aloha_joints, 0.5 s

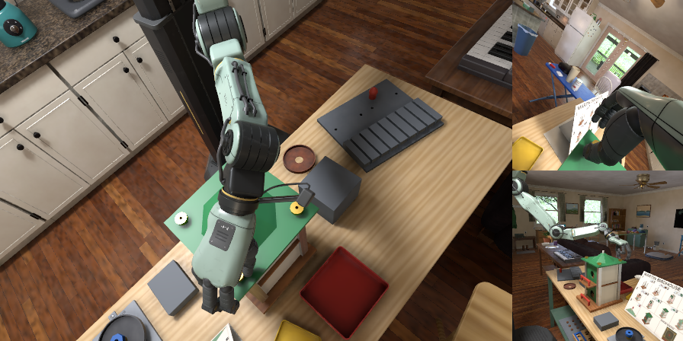R joints 40 36 66 -34 -63 45, 600 -562 350, 5 -25 -97, 17 -95 25, 44, tips 21 20 149, 30 84 150, 8 83 150, -13 48 79. Torso joints 826. Base. Camera 770 -560 915, -43 31 -85, 78 60 -18
[0.697, 0.630, 1.155, -0.597, -1.097, 0.778, 0.38, 0.021, 0.020, 0.149, 0.030, 0.084, 0.150, 0.008, 0.083, 0.150, -0.013, 0.048, 0.079, 0.826, 0.000, 0.000, 0.000]

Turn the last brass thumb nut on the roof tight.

[0.746, 0.654, 1.117, -0.574, -1.054, 0.746, 0.29, 0.020, 0.032, 0.148, 0.031, 0.084, 0.150, 0.008, 0.083, 0.150, -0.013, 0.049, 0.079, 0.826, 0.000, 0.000, 0.000]
